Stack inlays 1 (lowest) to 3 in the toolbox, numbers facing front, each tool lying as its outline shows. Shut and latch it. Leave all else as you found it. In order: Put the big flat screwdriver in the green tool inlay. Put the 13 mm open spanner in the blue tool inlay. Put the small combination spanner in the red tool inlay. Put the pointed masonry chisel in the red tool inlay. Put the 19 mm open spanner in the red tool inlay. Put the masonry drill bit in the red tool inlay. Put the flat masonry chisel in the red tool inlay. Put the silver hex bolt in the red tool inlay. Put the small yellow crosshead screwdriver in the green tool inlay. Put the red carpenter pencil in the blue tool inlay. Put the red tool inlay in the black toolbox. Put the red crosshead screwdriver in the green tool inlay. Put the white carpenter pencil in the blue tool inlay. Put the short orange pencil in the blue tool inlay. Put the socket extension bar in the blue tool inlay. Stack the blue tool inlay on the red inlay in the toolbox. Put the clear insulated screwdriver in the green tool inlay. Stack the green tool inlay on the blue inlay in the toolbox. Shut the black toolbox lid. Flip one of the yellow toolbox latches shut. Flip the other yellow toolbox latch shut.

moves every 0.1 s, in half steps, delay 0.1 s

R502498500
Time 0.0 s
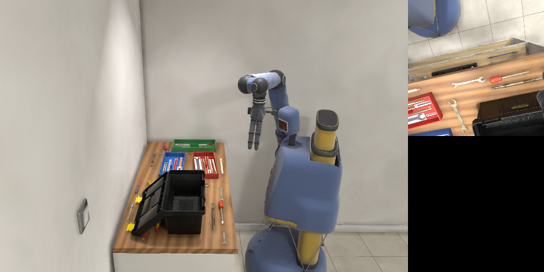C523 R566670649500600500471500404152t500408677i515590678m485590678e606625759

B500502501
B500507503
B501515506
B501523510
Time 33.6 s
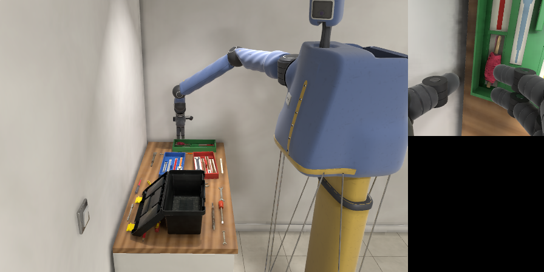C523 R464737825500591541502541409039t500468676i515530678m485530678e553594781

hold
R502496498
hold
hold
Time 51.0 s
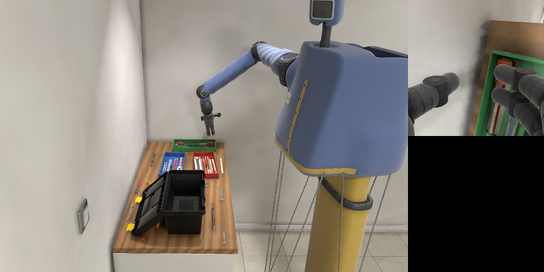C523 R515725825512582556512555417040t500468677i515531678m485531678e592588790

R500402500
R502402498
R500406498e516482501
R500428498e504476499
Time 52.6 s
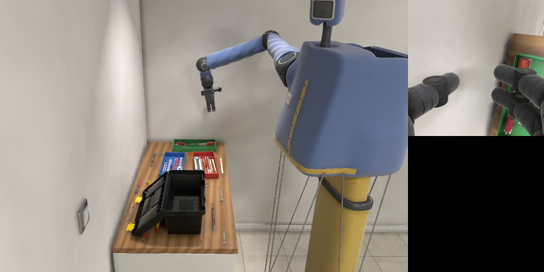C523 R515686825513582556512555417040t500468677i515531678m485531678e601573790

Rt500472505i500524504m500524504
Rt500453503i500544503m500544503
Rt500453497i500545498m500545498
Rt500467494i500531496m500531496
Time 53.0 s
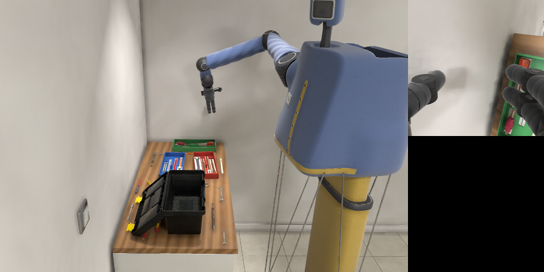C523 R515686825513582556512555417109t500432682i515563683m485563683e601573790

Ri500520495m500520495
Rt500486495
Rt500487495i500506499m500506499
Rt500484494
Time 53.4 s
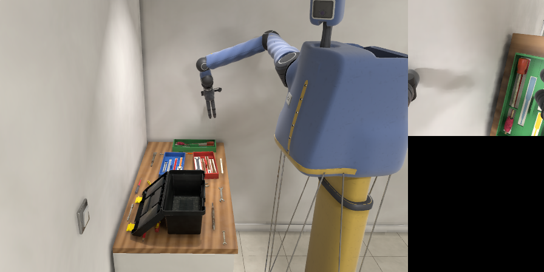C523 R515686824513582556512555417150t500418680i515590678m485590678e601573790

Rt500483492
R504496501t500493495i500495500m500495500
R507502483498494500500t500504497i500487500m500487500e504486499
R509508457494486501500t500509499e509474497
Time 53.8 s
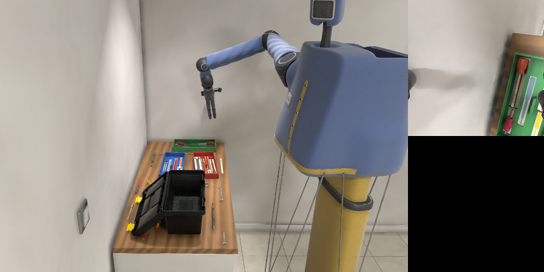C523 R515687824512582556512555417152t500413677i515587678m485587679e602572790

R513512425491478503500t500512500i500489499m500489499
R516516405489474502500t500508500i500489500m500489500
R518520395486470500500t500505500i500488500m500489500
R516520395486470500500t500505500i500488500m500488500
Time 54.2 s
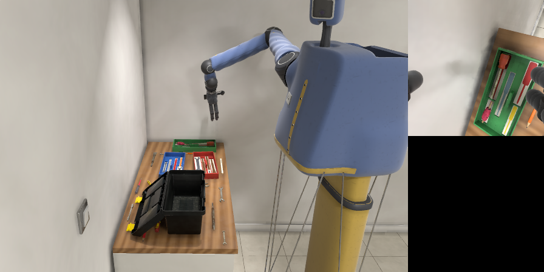C523 R517691807502585552526550418123t500426677i515572678m485572678e607566789

R514522395486470500500t500506500i500488500m500488500e527492498
R516524395484470499500t500507500i500488500m500488500
R516524395484468499500t500508500i500488500m500488500
R516524393486468498500t500509500i500488500m500488500
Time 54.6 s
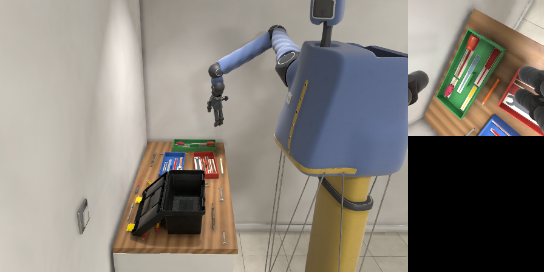C523 R520697784492590543546542421101t500433677i515557678m485557678e610564789

R514522393487470496500t500509500i500488495m500488495
R514522393485470495500t500509500i500488489m500488490e500510500
R514524395485470495500t500509500i500487483m500487483e500514502
R514524395487470494500t500509500i500489487m500489487
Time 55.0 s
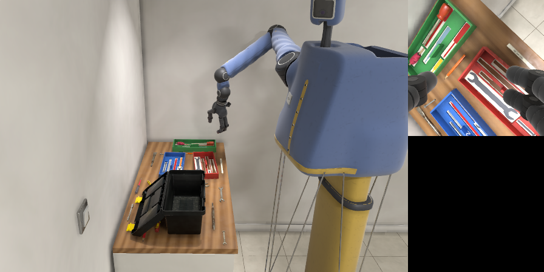C523 R523703761486594532564533431074t500444677i515540670m485540671e609566789

R514522395487468494500t500512493i500490493m500490492
R514524395487468494500t500512488i500490498m500490498
R514522395489470492500t500512484i500487499m500487499
R512522394490470490500t500511488i500495500m500495500
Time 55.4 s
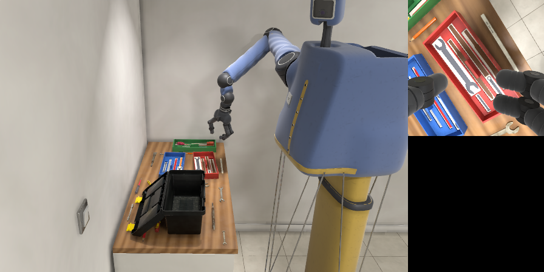C523 R525709738484597520581524446045t500459668i515527660m485527660e600572790

R511524396490470490500t500509493i500495500m500495500
R514524395490470490500t500507498i500497500m500497500
R514522395491470490500t500506500
R512522394491470490500t500505500
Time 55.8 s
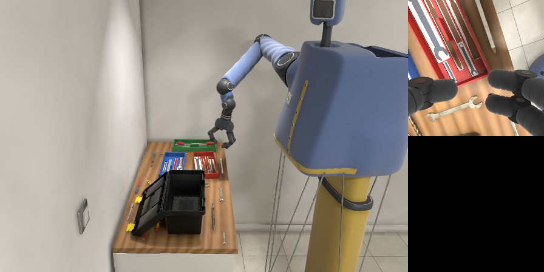C523 R528714714488599510593515465027t500470658i515520660m485520660e584584789

R512524394492470488500t500507500
R513526397494470489500
R513534401496472489500t500502500
R512548407496474489500t500501499i500498499m500498499e411580465
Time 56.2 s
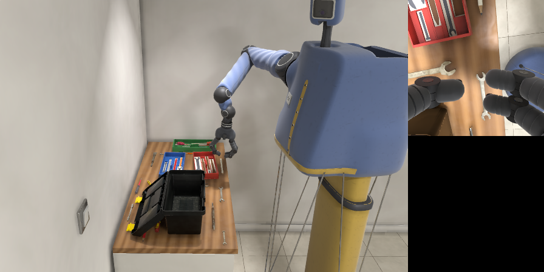C523 R530721691495600502599506487019t500477659i515519660m485519660e564602784

R508570430497480491500t500502500i500500501m500499500e432568470
R505586456499488496500t500502499i500499499m500498499e460558475
R504594476t500502500i500501500m500501500
R496588487
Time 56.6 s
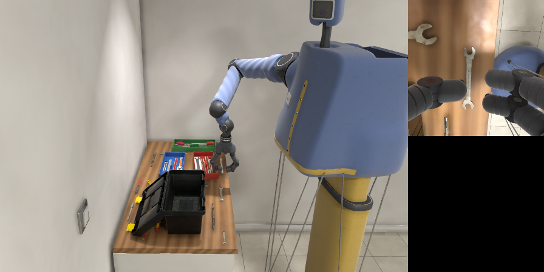C523 R531738678500600501600500500017t500479658i515518660m485518659e551618776

R489562484m500501501
R483534479
R488514486
hold
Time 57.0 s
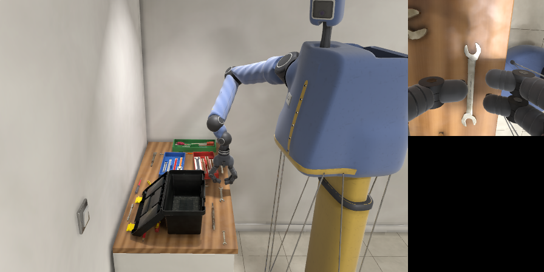C523 R528751675500600500600500500017t500480658i515519660m485519660e547625773

hold
hold
R500518498500498500500
R499540496
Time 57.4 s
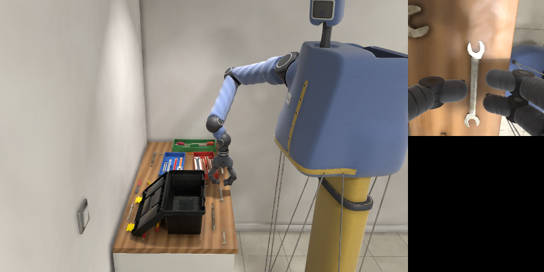C523 R528752675500600500600500500017t500480658i515519660m485519660e547626773

R501544494
R503536494
R503528496500498502500
R502522498
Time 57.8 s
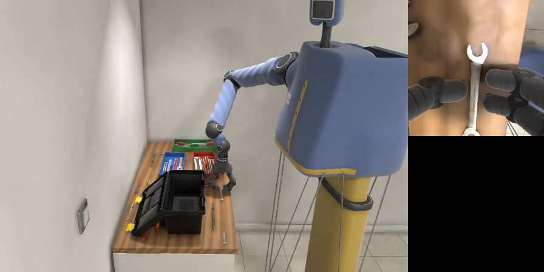C523 R528761674500600500600500501017t500480658i515519660m485519660e547630771

R502512500
hold
Rt500500501i500500501
hold
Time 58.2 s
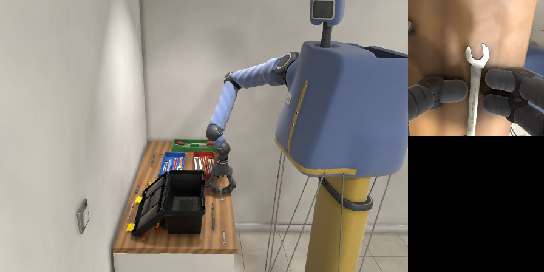C523 R528763674500600500600500502016t500480658i515519659m485519660e547631771

hold
R500496498t500499501i500500501
R500494498t500504501i500497501m500496501
Rt500505500i500495500m500495500
Ri500495500m500495500
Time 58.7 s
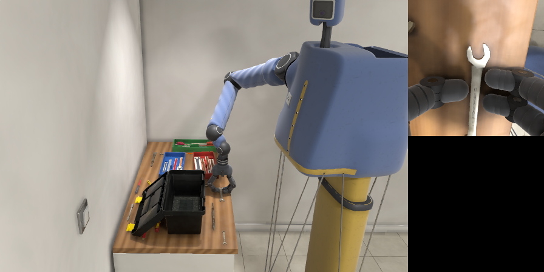C523 R528763674500600500600500502011t500483659i515517660m485516661e547631771

R502496498t500504500i500495500m500494500
Rt500504500i500495500m500495500
Ri500495500m500495500
Rt500500499i500499499m500499499
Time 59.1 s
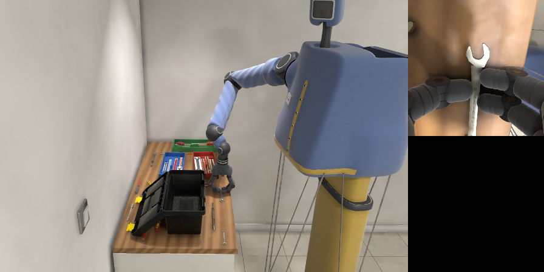C523 R528763674500600500600500502004t500486660i515512661m485512661e547630771

Rt500502497i500498498m500497498
Rt500504496i500497497m500496497
Rt500505497
R502496498
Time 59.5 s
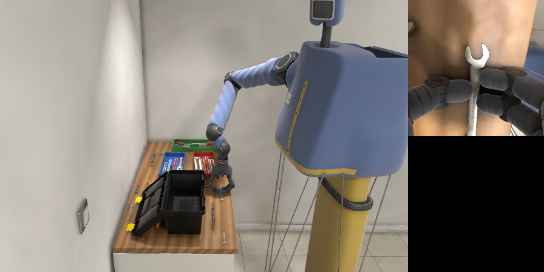C523 R528763674500600500600500502004t500485659i515512660m485512660e547630771

R502488498
R502478498
R502464498
R502454498e500472510
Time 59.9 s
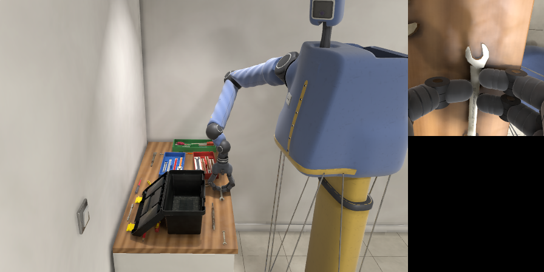C523 R528760674500600500600500502004t500485659i515512660m485512661e548629771

R503452496
R503456496
R500472498
hold
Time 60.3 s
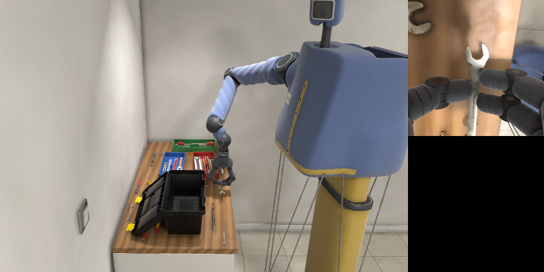C523 R528750674499600500600501502004t500485659i515512660m485512661e547624773

hold
hold
hold
R514476498
R524454500500504500500
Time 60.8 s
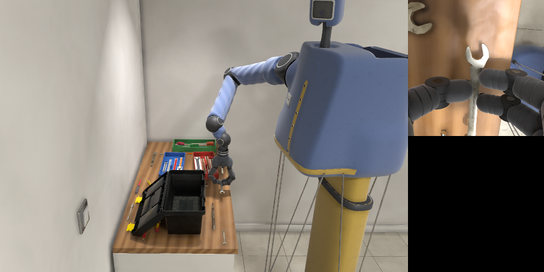C523 R528750674500600500600500502004t500485659i515512660m485512661e547624773

R529438509500522500500
R525434518500542498500
R512454524500554498500
R501480529500562498500
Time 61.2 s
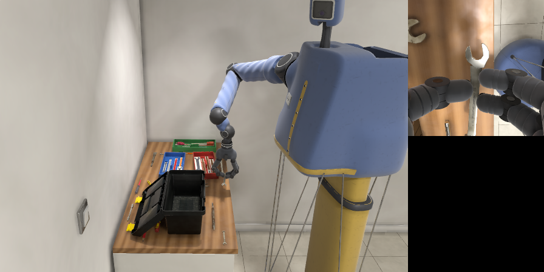C523 R533737677500600500598500480004t500485659i515512660m485512661e553616778

R493494531500566500500
R489496531500566500500
R489496529500564500500
R489496531500564500500
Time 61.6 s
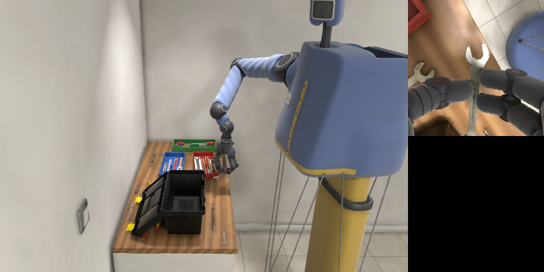C523 R531736683500600500580500439004t500485659i515512660m485512661e557612780

R484498532500564498500
R479498531500564498500
R471498530501564496500
R467496529501564496500
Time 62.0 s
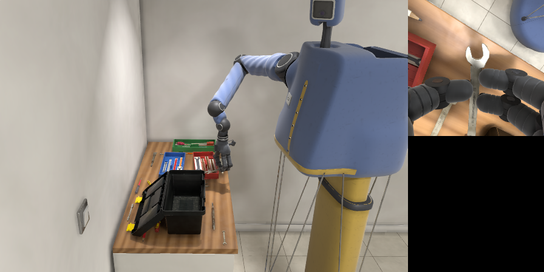C523 R527736692501600500535500406004t500485659i515512660m485512661e562607783

R460496530501564494500e503482505
R454496531501564494500e498484502
R448496530499564494500
R444498531499562492500
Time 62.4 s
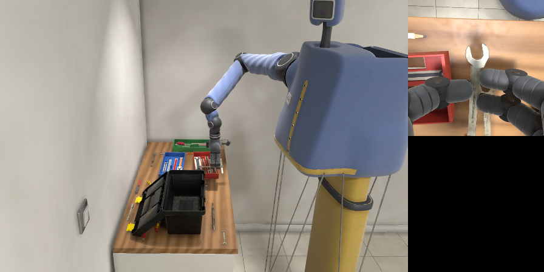C523 R517736699506600499485500401004t500485659i515512660m485512661e562604783

R438496532497562491500
R432496531495562491500
R428498530493560491500
R424498530491560490500
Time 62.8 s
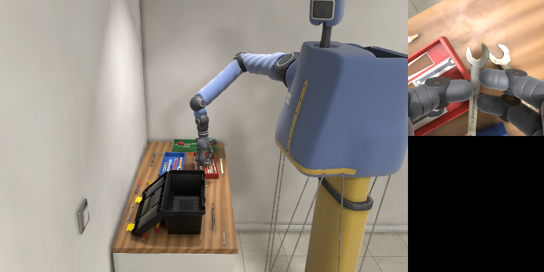C523 R502736706511599492440500420004t500485659i515512660m485512661e559604782

R422496531491562492500
R422496531489560494500
R422496529489560496500
R424500530489560496500
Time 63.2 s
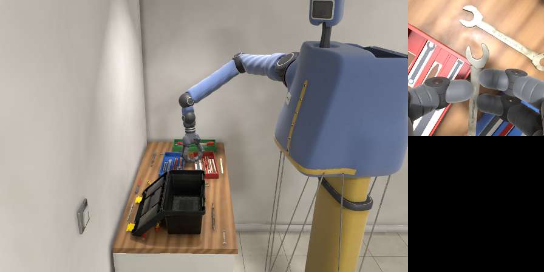C523 R486736712512597480413500451004t500485659i515512660m485512661e558605782

R426506530488558498500
R434512527490554500500
R456522519493538503500
R478528508495518503500e494506497
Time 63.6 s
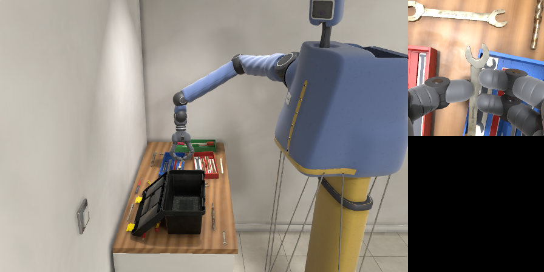C523 R469738718503595468400501494004t500485659i515512660m485512661e557607781

R494518501
R500502498502502502500
hold
hold
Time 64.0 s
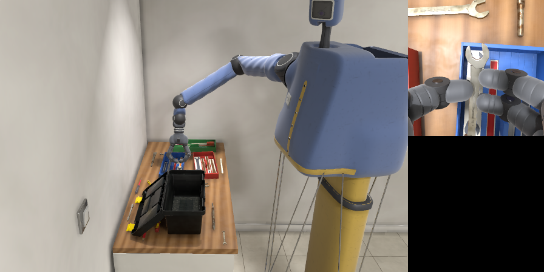C523 R466742720499594467400500503004t500485659i515512660m485512661e556608781

R503508505500498502500
R500520510
R501524506
R500522500
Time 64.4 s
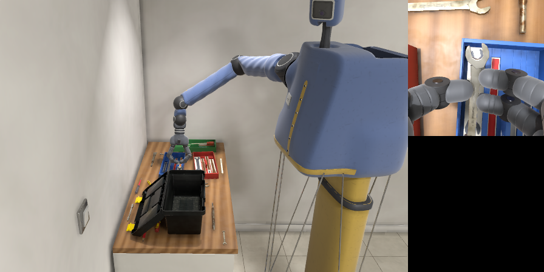C523 R466746721499594466400500502004t500485659i515512660m485512661e556609780

R502522498
R504520499
R503518494
R502514490
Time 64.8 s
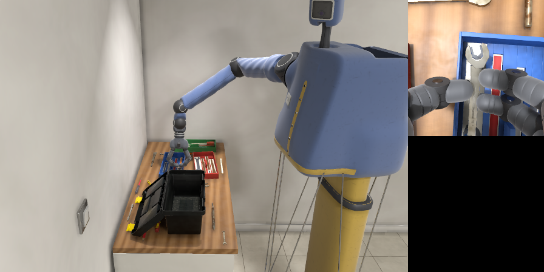C523 R466751721499594466400500502004t500485659i515512660m485512661e554612779

R501506492
hold
hold
Rt500504497i500498499
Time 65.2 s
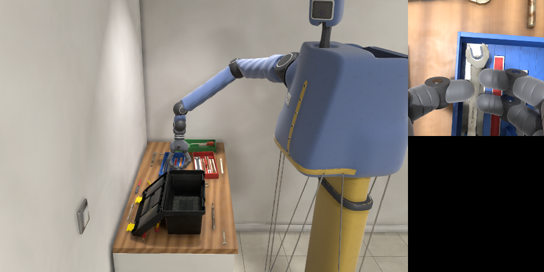C523 R466753720499594466400500502004t500485659i515512660m485512660e554613779

Rt500503498m500497498
Rt500501500i500499500m500499500
Rt500499500i500501500m500501500
Rt500498500i500502500m500502500
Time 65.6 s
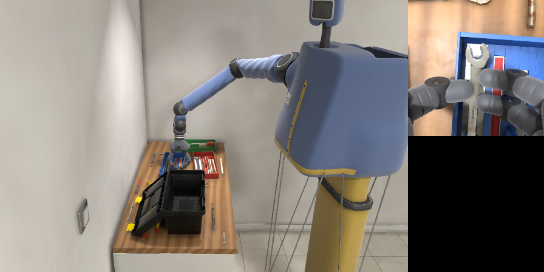C523 R466753720499594466400499502004t500485659i515512660m485512661e554613779

Rt500496500i500504500m500504500
Rt500495500i500505500m500506500
Rt500497500
Ri500503500
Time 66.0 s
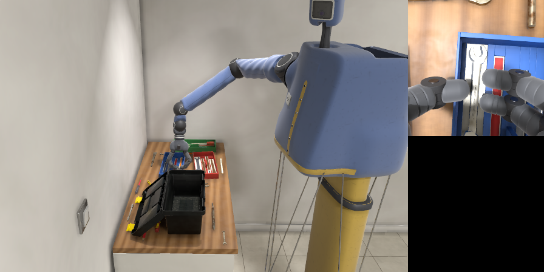C523 R466753720499594466400499502013t500481659i515516660m485516660e554613779

hold
hold
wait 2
R503476496502500500500
R501458492506500499500t500497500i500503500m500503500
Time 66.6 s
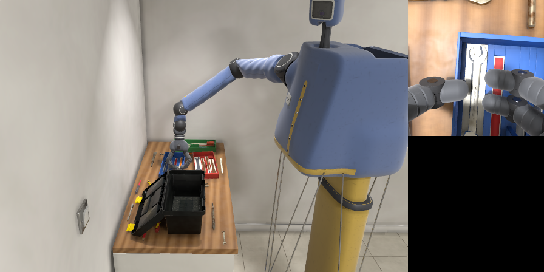C523 R466751720499594467400500502016t500480659i515518660m485518661e554612779

R499452482514500498500t500488500i500512500m500512500
R499454471520500499500
R499464471518500499500
R499476480514500498500
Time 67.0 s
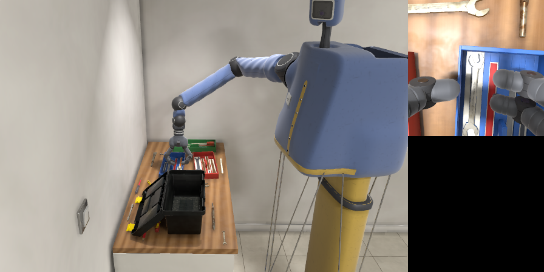C523 R465742716499598478400499502037t500469659i515529660m485529661e552610779

R502488490509500497500
R501494496
hold
hold
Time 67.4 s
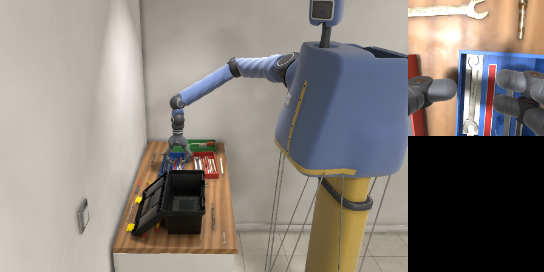C523 R465741715500598482400500502039t500468659i515530660m485530661e551611778

R503472496t500507500i500495500m500495500
R503444496502498500500t500513500i500488500m500487500
R505420493502490500500i500488500
R511408482500480500500t500502498i500498498m500498498
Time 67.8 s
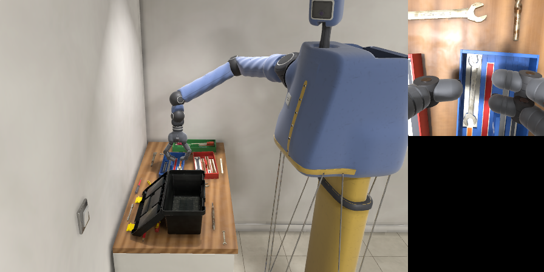C523 R465731714500599483400500499019t500479659i515521660m485520661e552607779

R516420468500460500500t500497499i500497499m500497499
R522446455502442498500t500499500i500497500e473496489
R523474447502434498500t500502501e462506483
R523490447502432500500t500505500
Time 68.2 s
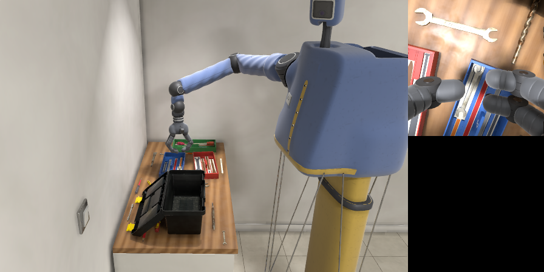C523 R469719707505599484406499467019t500477658i515518660m485518660e551605779

R525498447502434500500t500506497i500496498m500495498
R527498448504434501500t500502500i500499500m500499500
R527498446502434500500t500502499i500497499m500498499
R527496446502434500500t500499501i500502501m500502501
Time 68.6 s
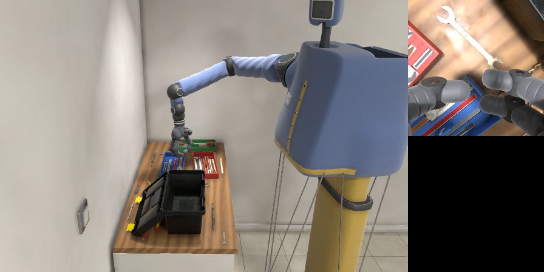C523 R475719694511599491440499420011t500482658i515515659m485515659e541609774

R525496447502434500500t500499501
R525498447502434500500t500499501i500502501e456504474
R525498447502434502500e452488474
R527496446502434502500e452484474
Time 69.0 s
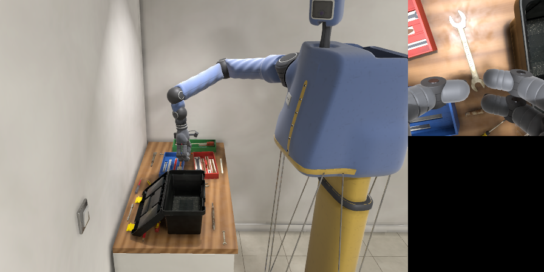C523 R480719685513599497481500402013t500482658i515517660m485517660e534611769

R527496448502434500500e452480474
R527496448500434500500e446466469
R527496448500434502500e447460467
R527496448500436502500e445454464
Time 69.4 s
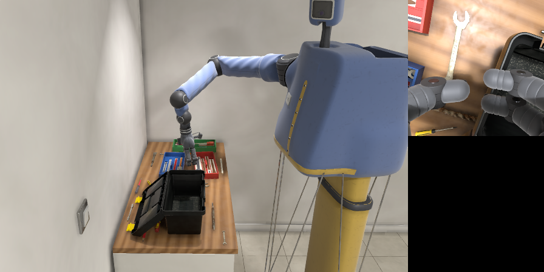C523 R486719672511599505539500408013t500482658i515517660m485517660e518603760

R529496448500436502500e444448460
R529496450500434502500e443440456
R527496450498434500500e447454453
R527496450498436500500e460482461
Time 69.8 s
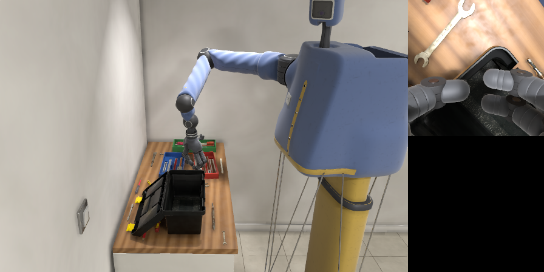C523 R491719662506599509575501434013t500482658i515517660m485517660e508594752

R529496448498436502500e466494464
R531498450498434500500e459478455
R527498450498434500500e459476455
R527498448498434500500
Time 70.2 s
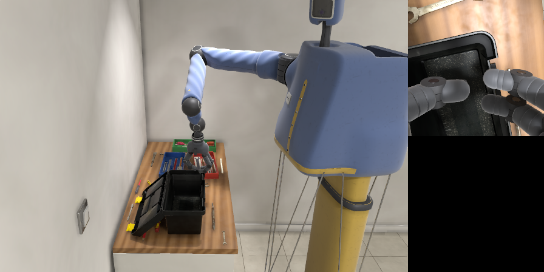C523 R497719650501600509599500486013t500482658i515517660m485517660e494588738

R529496448498434500500
R529496450498436500500e474506463
R527496450498436502500e473504465
R527498450498434500500e475508465
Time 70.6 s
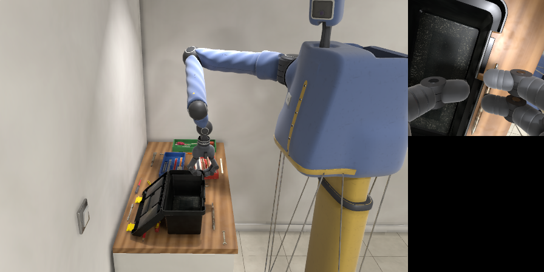C523 R502719639497600508593500536013t500482658i515517660m485517660e487589728

R527498450498434500500e477508466
R529498450498434500500e480508462
R527496450498434498500e482510464
R527496450498436498500e484512465
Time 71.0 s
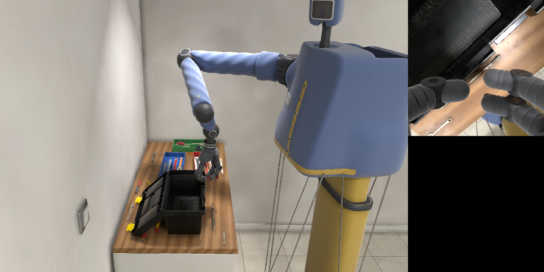C523 R508718628495600504563500578013t500482658i515517660m485517660e480590716

R529500450498436498500e481512466
R527498450498434500500e483506459
R527498450498434500500
R527496450500434498500
